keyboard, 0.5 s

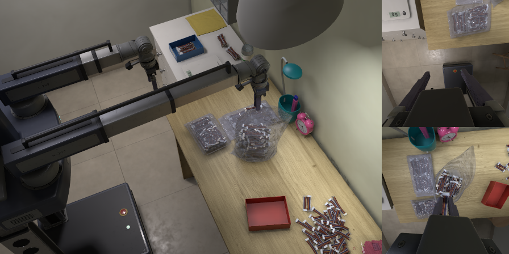R 169 1293 1066, 1 100 0, 20 0 -98, 13. L -279 1293 1216, 0 100 0, 37 0 -93, 80. Camera 2342, -7 80 60, 100 8 0

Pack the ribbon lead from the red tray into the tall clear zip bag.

R> f15 x5 L> f15
